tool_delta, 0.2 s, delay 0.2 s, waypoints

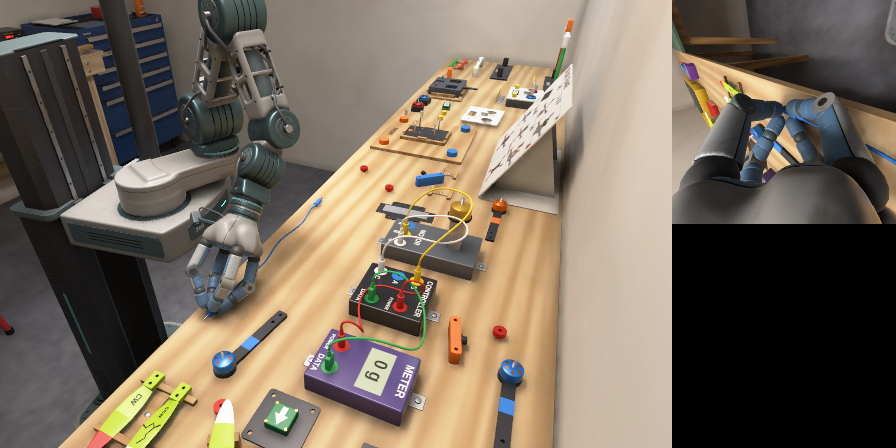R -214 547 576, -29 71 -65, 85 50 16, 12, tips 0 -15 156, 17 0 157, 0 17 157, -11 0 155. Base. Camera 570, 0 55 84, 100 -1 0

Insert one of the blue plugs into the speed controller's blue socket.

R488494484500500500488t500500501i496500498m500496498r499500500
